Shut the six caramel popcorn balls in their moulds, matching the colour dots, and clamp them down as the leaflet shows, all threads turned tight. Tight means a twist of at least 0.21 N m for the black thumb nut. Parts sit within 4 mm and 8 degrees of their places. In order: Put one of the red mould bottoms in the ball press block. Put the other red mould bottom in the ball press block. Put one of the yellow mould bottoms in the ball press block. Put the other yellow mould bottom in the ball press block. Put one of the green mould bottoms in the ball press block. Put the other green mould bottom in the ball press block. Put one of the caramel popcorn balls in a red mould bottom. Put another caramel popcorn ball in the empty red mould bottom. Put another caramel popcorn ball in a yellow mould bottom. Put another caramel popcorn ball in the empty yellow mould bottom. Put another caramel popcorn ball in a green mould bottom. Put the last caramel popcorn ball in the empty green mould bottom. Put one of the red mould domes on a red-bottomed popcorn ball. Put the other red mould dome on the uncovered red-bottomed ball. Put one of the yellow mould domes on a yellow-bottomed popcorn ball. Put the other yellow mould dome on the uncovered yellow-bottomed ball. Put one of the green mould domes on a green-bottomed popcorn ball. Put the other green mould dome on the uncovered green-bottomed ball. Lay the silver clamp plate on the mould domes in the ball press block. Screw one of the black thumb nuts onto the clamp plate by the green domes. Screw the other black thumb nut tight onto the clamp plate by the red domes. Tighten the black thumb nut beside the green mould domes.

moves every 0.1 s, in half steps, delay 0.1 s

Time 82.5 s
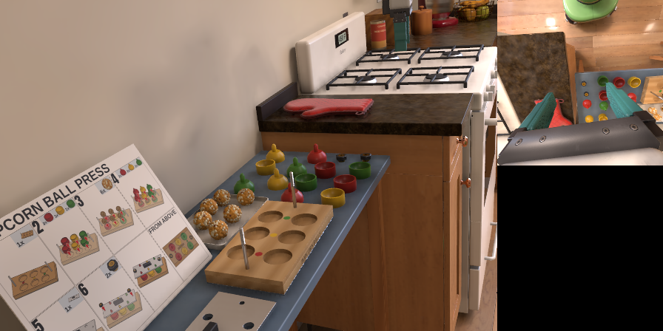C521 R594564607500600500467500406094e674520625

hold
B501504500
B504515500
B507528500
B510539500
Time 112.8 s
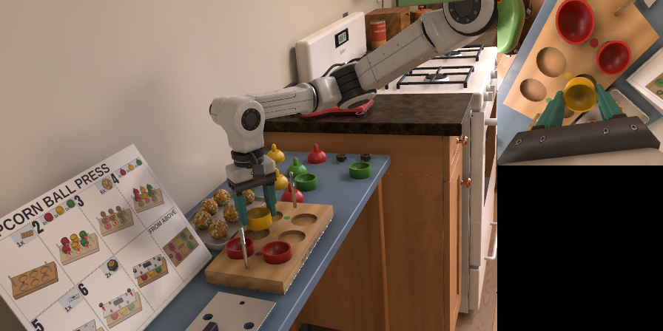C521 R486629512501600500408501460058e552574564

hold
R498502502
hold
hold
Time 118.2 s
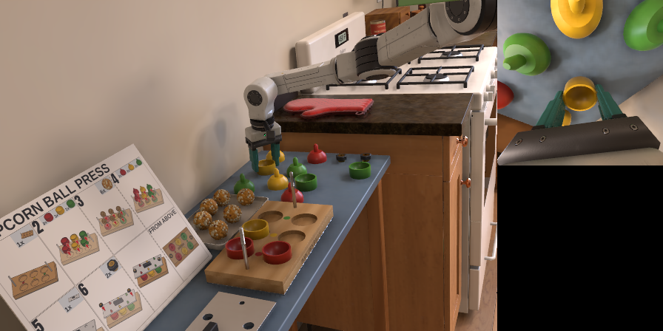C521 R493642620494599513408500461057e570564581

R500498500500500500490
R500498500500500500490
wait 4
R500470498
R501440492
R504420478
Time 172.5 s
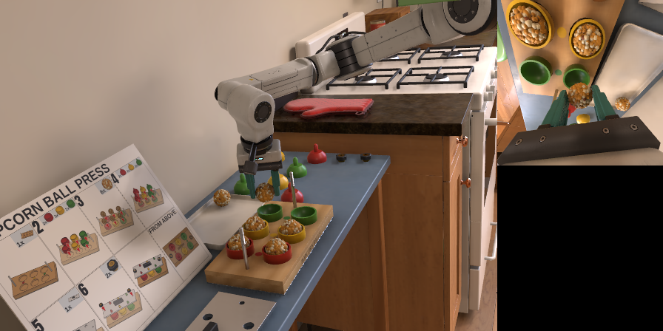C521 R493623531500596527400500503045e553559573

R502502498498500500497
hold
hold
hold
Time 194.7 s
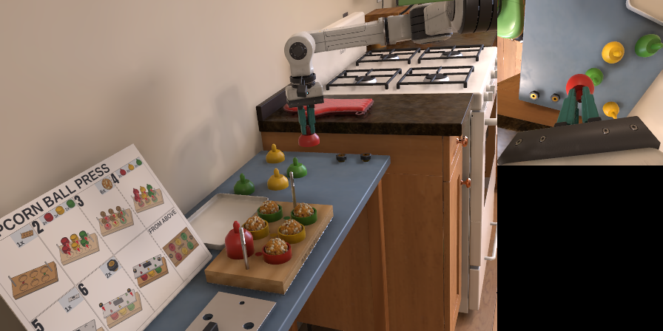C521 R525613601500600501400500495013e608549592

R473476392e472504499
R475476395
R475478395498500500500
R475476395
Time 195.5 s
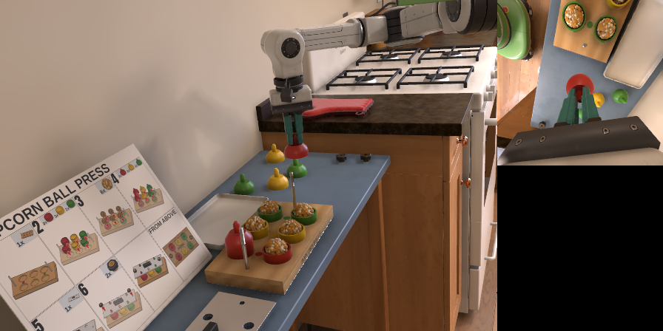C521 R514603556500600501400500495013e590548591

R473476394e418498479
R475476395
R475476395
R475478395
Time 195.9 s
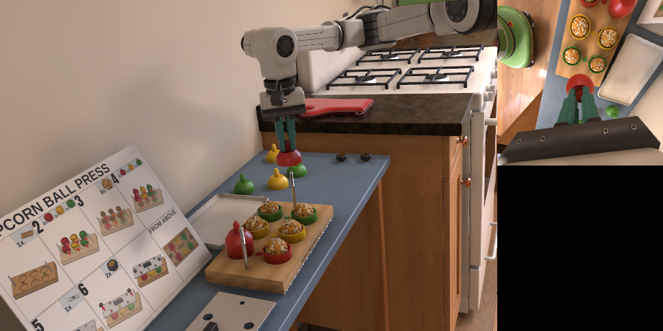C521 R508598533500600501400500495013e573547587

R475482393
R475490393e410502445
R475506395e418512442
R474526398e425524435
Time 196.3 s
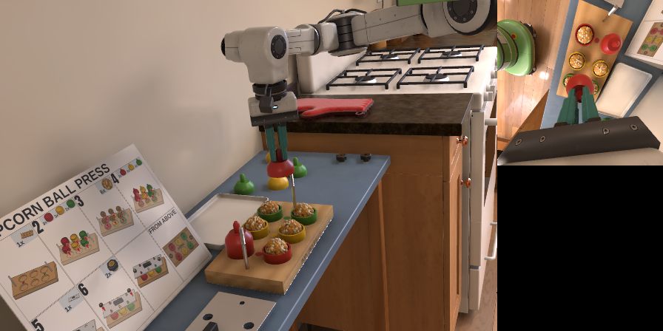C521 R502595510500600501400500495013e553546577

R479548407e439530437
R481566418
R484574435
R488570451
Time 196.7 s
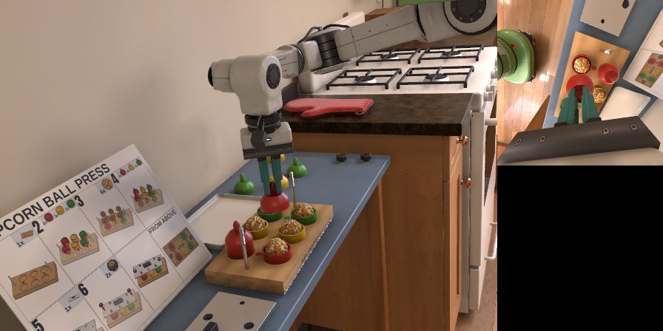C521 R497607491500600501400501495013e539552564

R493548470
R496524485
R499508494
hold
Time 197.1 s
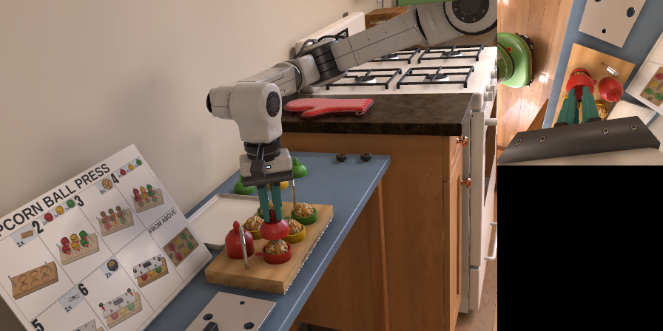C521 R496616485500600501400500495013e535557558

hold
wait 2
R500512502498500500500
R500524502
R500530502
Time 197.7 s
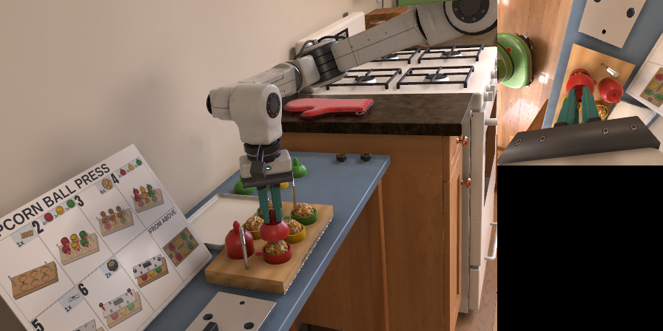C521 R496617485500600500400500495013e536558558

R502530500
R502524498
R500518500500500500515
R500510500
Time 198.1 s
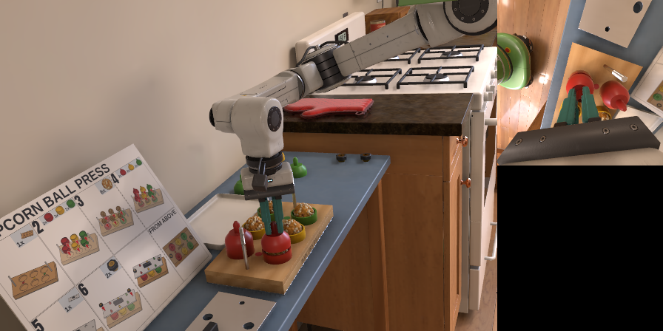C521 R496623485500600500400500495013e537561557

hold
hold
hold
hold
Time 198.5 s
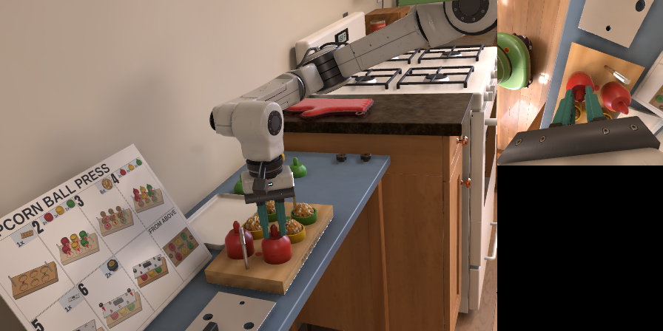C521 R496624485500600500400500495027e537562557

hold
hold
R500470502e499494504
R501442508500500500508
R502432535500498500500
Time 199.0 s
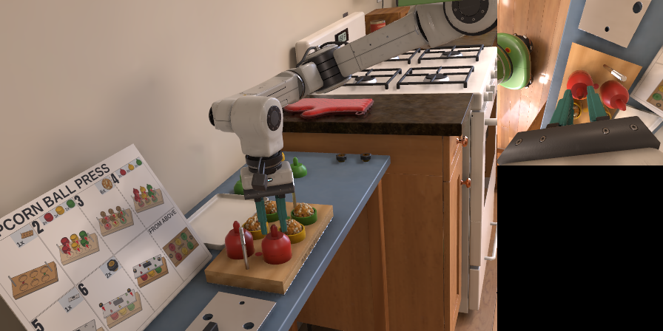C521 R496620486500600499400500495028e537561557

R504440565
R502462589500498500500
R504486602
R505496608500498500500e567492560
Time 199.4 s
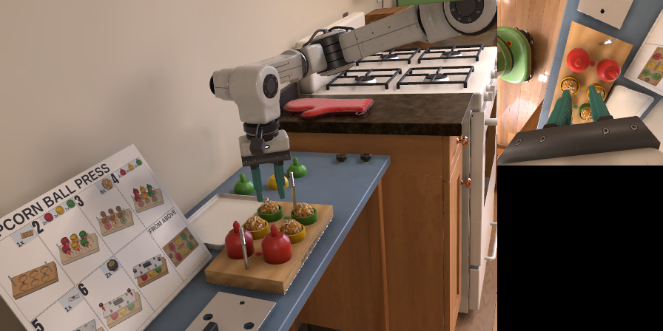C521 R496610501500600499400500493036e543554567

R504498610500496500500e570494554
R504498610e567490547
R505498608502498500500e564488543
R505496608502498500500e563488539
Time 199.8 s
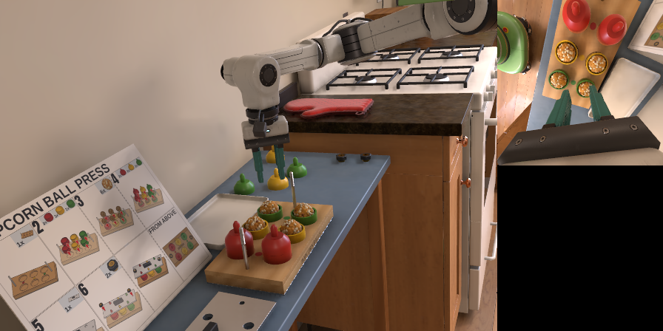C521 R497610524500600499400500491036e558552579

R504496610e561486534
R504496610500498500500e554486527
R505498608e549488522
R505500608502498500500e545490520
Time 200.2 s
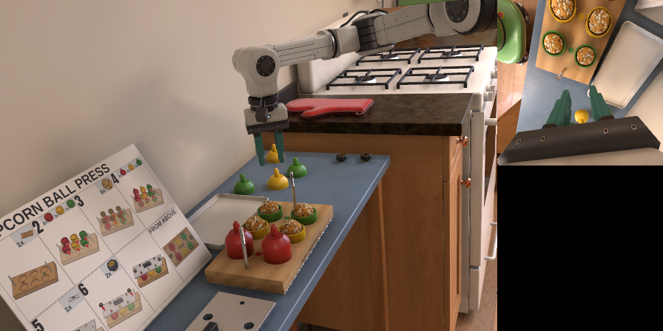C521 R499609548500600499401500490036e571549586

R505504608502496500500
R505514606
R503528604500498500500
R505546596500498500500
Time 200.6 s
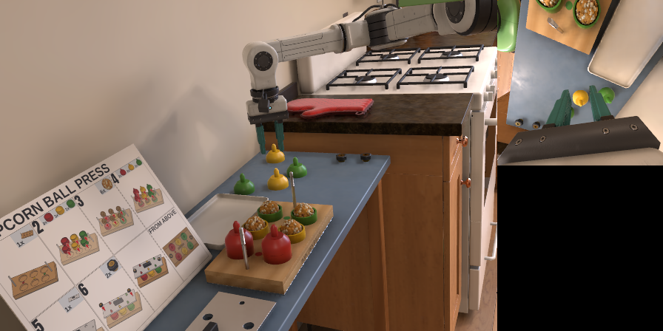C521 R500611571500600500401500488036e580548589

R504558586
R505564572502498500500
R501562555
R501544531
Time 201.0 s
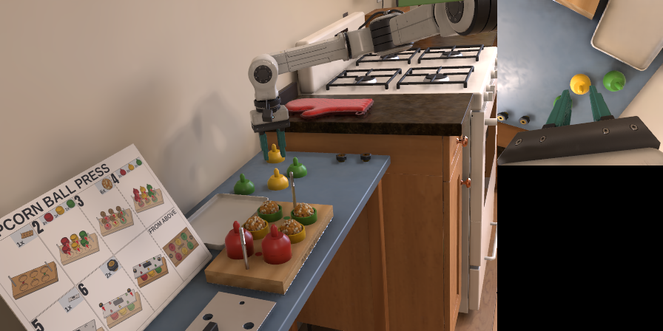C521 R501624588500600500401500486036e583552589

R500522514
hold
R500502500
hold
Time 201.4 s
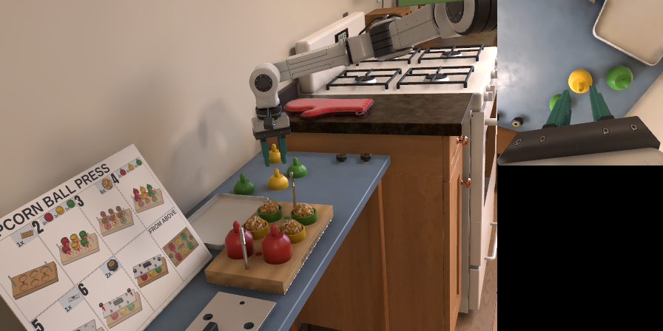C521 R501628591500600500401500486036e582554588

hold
hold
R500514500
R500528500
R500534498
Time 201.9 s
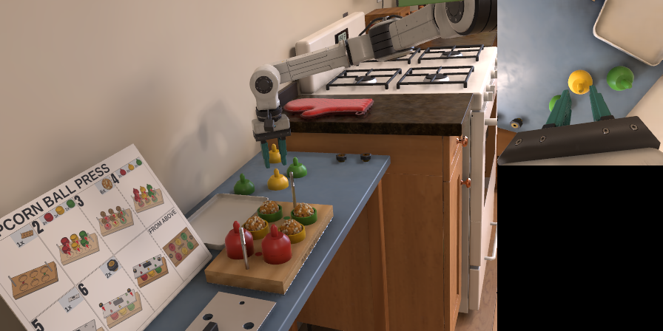C521 R501631591500600500401500486036e582555588

R500530498500498500464
R500524500e497520491
R500516500
hold
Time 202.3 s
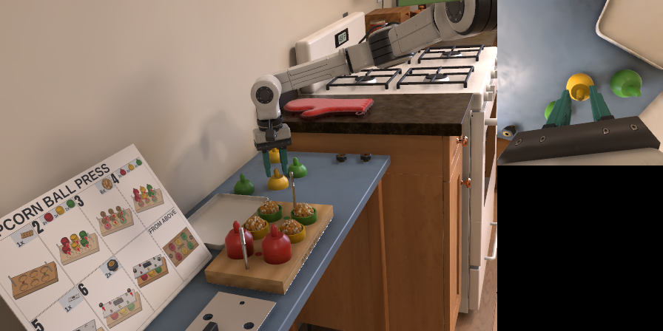C521 R501637591500600500401500485035e581559586

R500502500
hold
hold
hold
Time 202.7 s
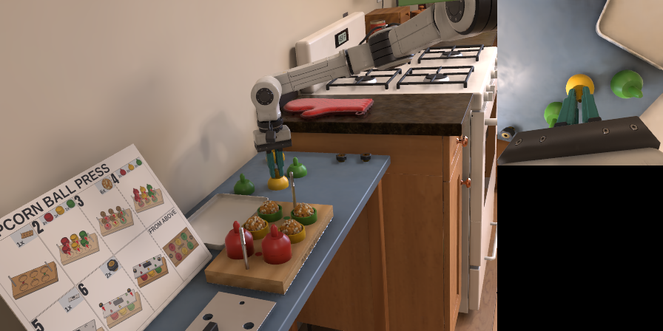C521 R501637591500600500401500485013e581559586

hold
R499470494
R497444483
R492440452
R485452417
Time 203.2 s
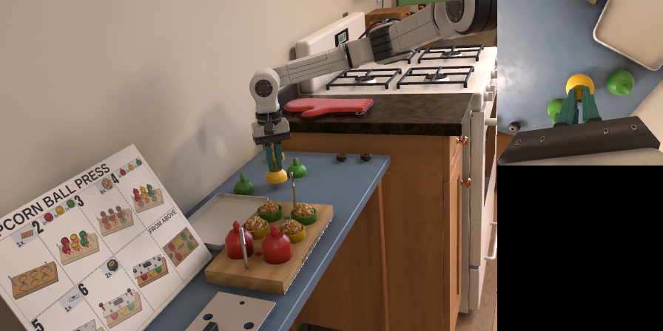C521 R500630588500600500401500485014e582557587

R482460398
R481464396
R481466394e461498488
R481466394
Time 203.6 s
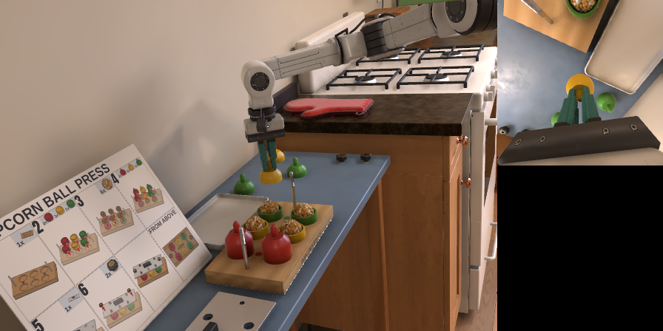C521 R496621567500600501401500485013e577553587

R481466396
R481464396
R481466394
R481470394
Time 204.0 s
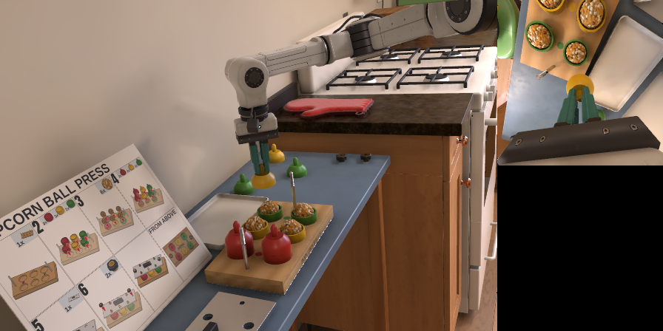C521 R492614544500600501401500485013e566551583

R481478392e437502463
R481488394e436508457
R483510404e443516454
R487526421
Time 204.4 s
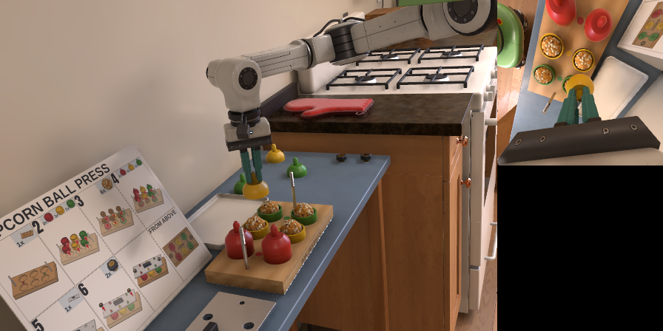C521 R487611522500600501401500485013e552551576

R492528450
R496518475
R499508492
R498502498
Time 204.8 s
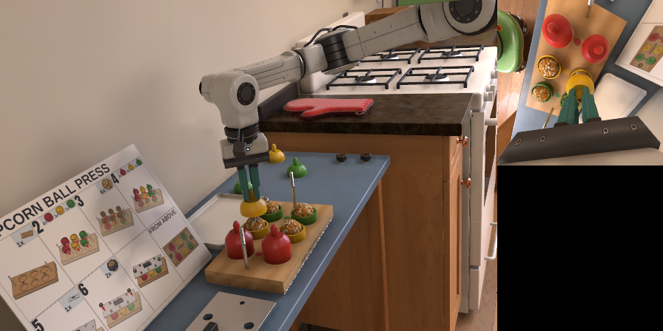C521 R485616512500600500401500485013e545554569

hold
hold
hold
R500512500500502500500
R498524502
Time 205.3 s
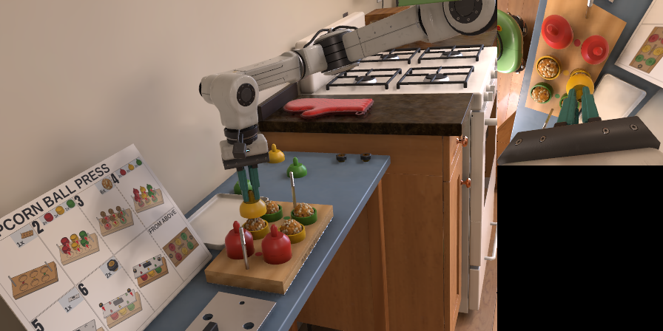C521 R485616512500600500401500485013e545554569

R498532502
R500530500
R500526498
R500518500500500502515
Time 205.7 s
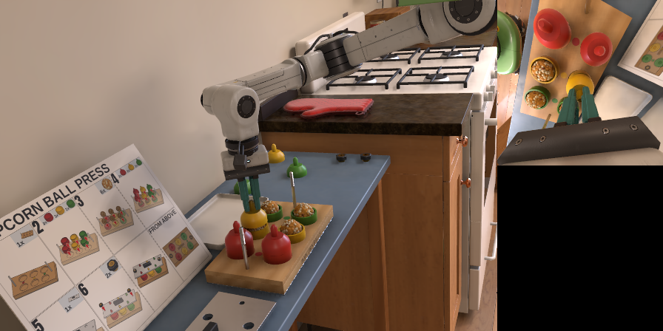C521 R485623512500600500401500486013e546557568

R500510502
hold
hold
hold
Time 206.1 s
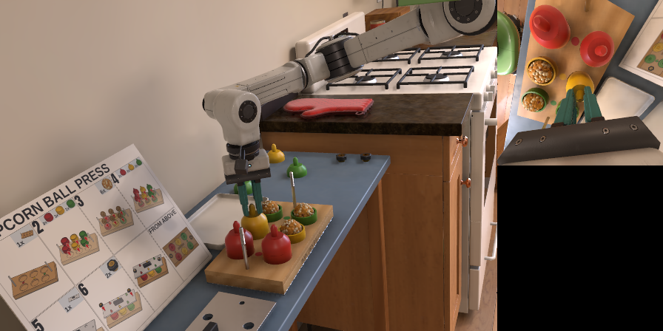C521 R485625513500600500401500486023e546558568

hold
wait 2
R502470502
R502446512500500500508
R506456550502498500500
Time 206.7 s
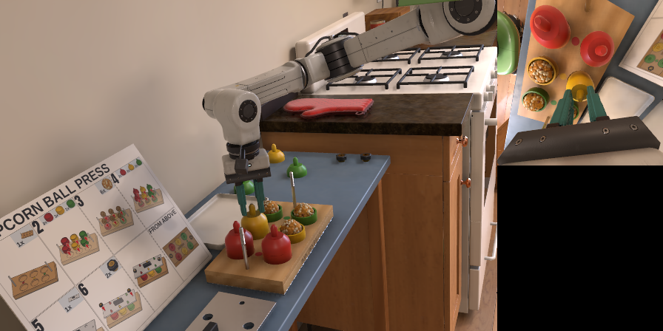C521 R485622513499600500401500486028e546557569

R512484587506498499500e540482539
R513500607510496500500e552488543
R513506609510496502500e552490539
R514508612510496502500e553488537
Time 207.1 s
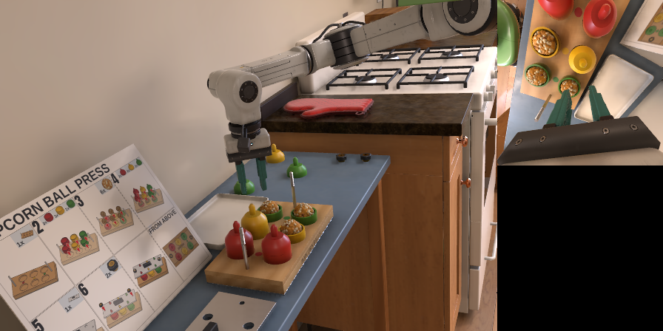C521 R487617528499600504401500484036e553553576

R514510612510496502500
R512510611510494502500
R512510611510494502500
R512508611510496502500
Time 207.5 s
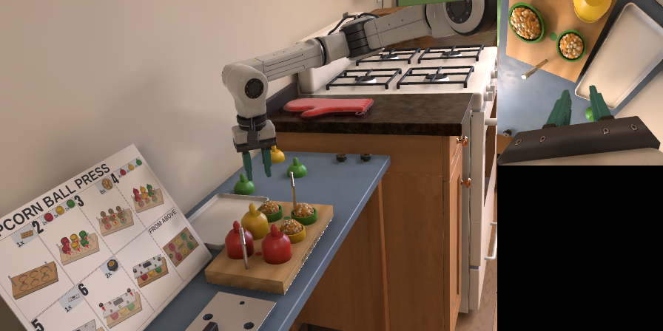C521 R490619552498599511402500481036e565550583

R515510610510496502500e543494519
R515508610512496502500e542496517
R513508609510496504500
R512508611510496504500
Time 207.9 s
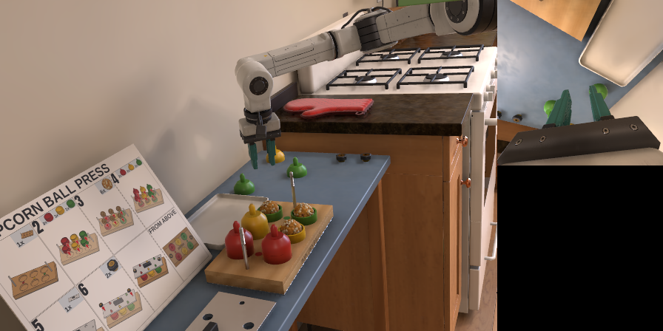C521 R493621576496598518403500478036e574548587

R512508611510496504500
R513508609512496502500
R515510610512496502500
R513510609510494504500
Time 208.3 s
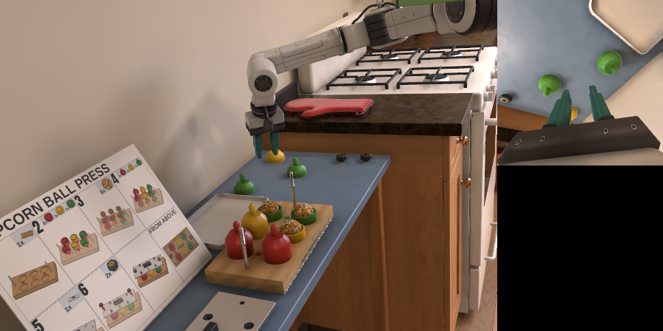C521 R496623600494597525403500475036e580546590

R512508611510494504500e518512501
R512508611510496504500e508512499
R511508607510496504500e500508498
R511506597510496504500
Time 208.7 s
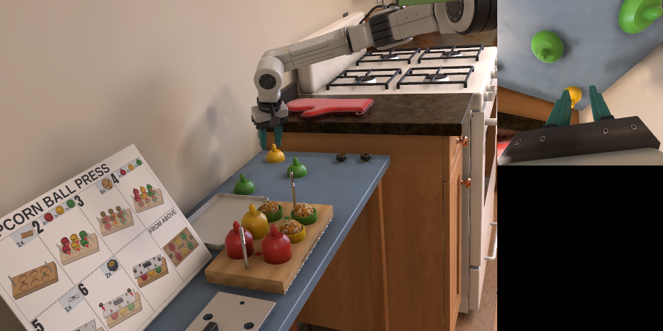C521 R499626624491595531404500471036e583548590

R509506582508496503500
R505504556
R502502527
R501500508
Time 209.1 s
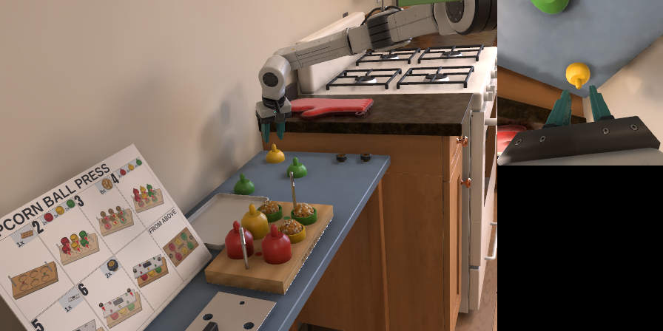C521 R501627642488593535405500468036e581549589

R500500502
hold
hold
hold
hold
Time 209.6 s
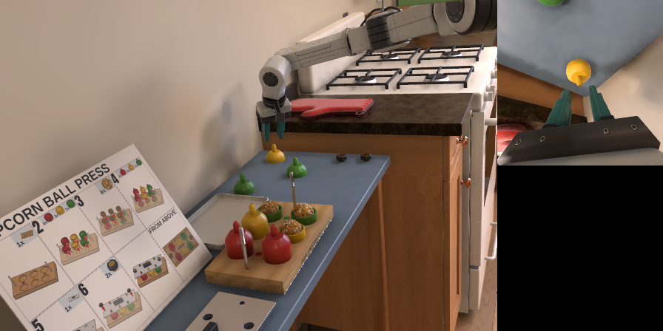C521 R501627643488593535405500469036e581549589

R498514500
R498530500502502500500
R498536500
R500530500500500500464
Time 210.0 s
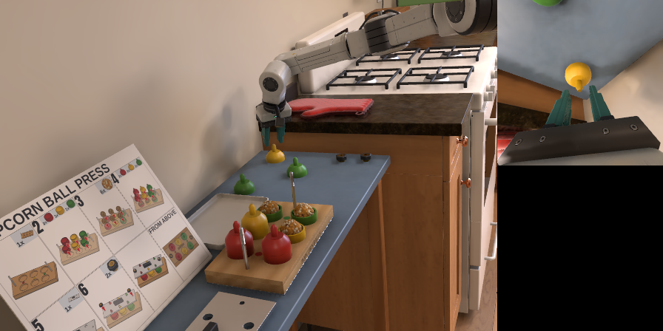C521 R501631643488593536405500469036e579551588

R500524500
R500516500
hold
R500502500
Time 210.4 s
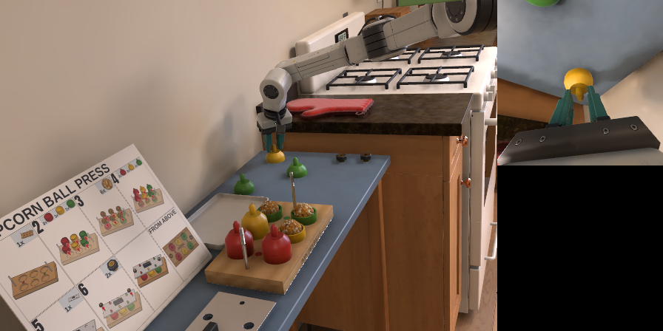C521 R501636643488593536405500469024e578554587

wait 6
R500502498
hold
hold
hold
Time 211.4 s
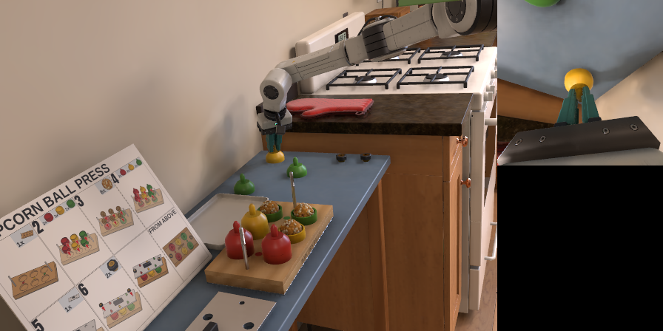C521 R501636643488593536405500469013e578554587

R501474494
R501448484
R501440454
R503452419
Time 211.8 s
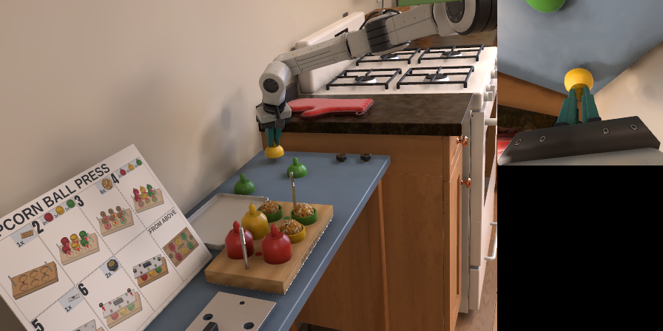C521 R501629640488593536405500469013e580551588

R504460401e534474514
R505464395e529482509
R503468393
R503468395
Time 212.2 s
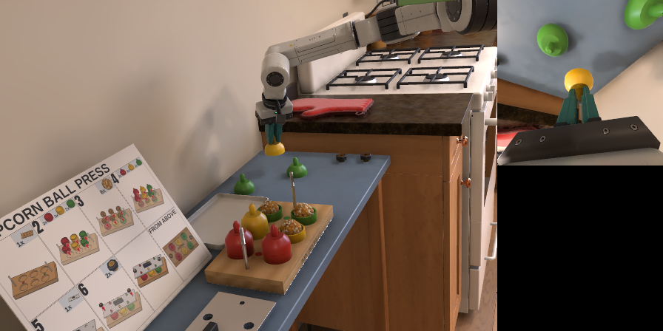C521 R501621619488592536405500469013e588545591

R503468395
R503468393
R503466393
R503468393e480486499
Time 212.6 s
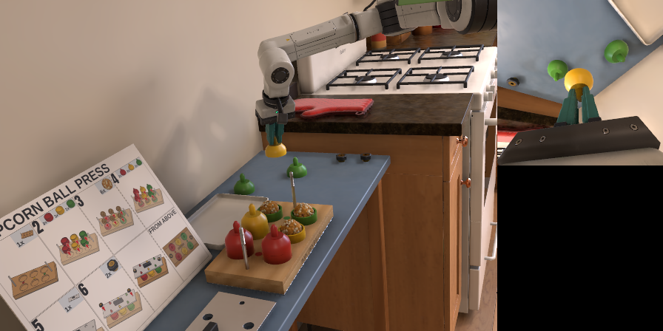C521 R502614597488592536405500469013e588540592

R503468393e470490495
R503468393e463494492
R501466395
R503468395
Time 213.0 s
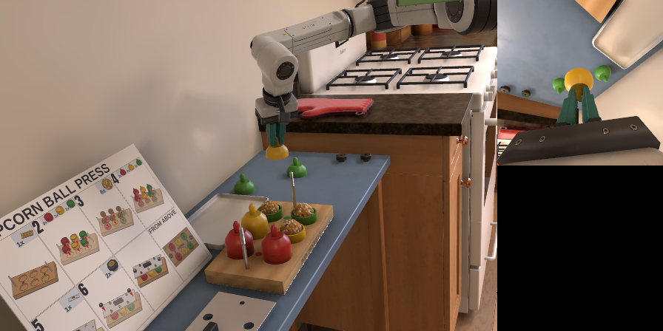C521 R502607574488593536405500469013e582538592

R503468395
R503466395
R503466395e435498475
R505468395e426482468
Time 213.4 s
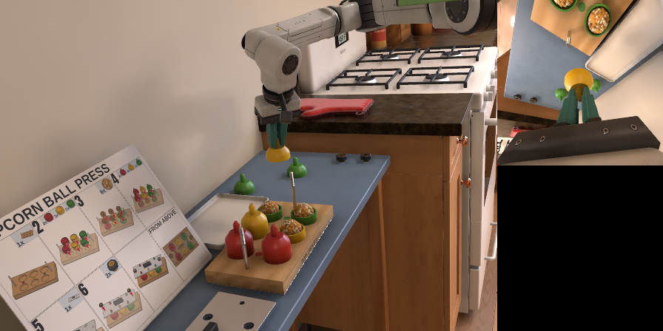C521 R503600552488593536405500469013e571535588

R503476393e417464460
R503484393e411450451
R503502393e412472443
R505522395e415492436
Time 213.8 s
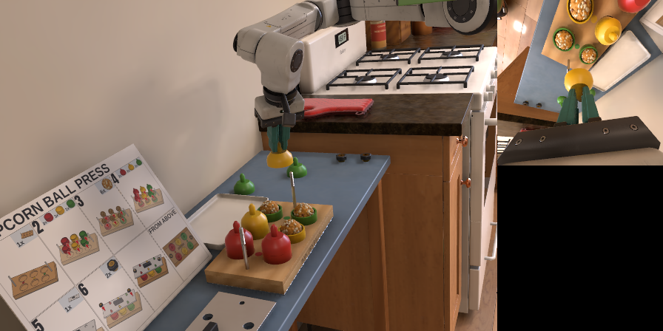C521 R503596529488592536405500469013e553528580

R503544405e423506437
R503562417e435530437
R502572436e453548450
R502568452
